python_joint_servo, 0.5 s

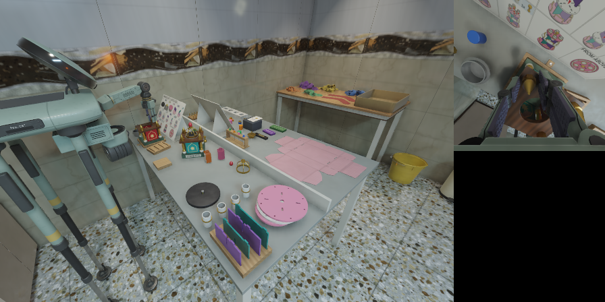R joints -101 111 82 86 69 99 -22, 540 436 149, 0 0 -100, 55 -83 0, 34. Torso joints 574. Base. Camera 179 -1041 663, 50 70 -51, 80 -60 -4
arm.servo_j([-1.757, 1.940, 1.429, 1.507, 1.209, 1.724, -0.392])
arm.gripper.move(0.034)
torso.move(0.574)
base.move(0.000, 0.000, 0.000)

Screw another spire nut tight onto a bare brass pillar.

arm.servo_j([-1.758, 1.956, 1.443, 1.506, 1.194, 1.713, -1.506])
